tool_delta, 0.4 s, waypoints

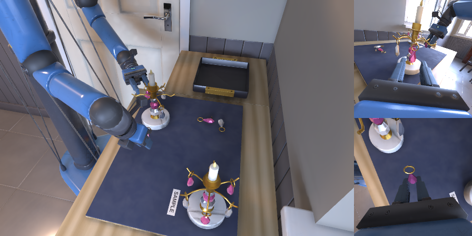R -105 579 469, 28 90 33, 90 -13 -41, 21. L -139 574 743, 45 7 -89, -89 0 -45, 38. Base. Camera 668, 0 71 71, 100 0 0

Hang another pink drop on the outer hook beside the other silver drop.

R554456501501549514479 L500500500 B500500500
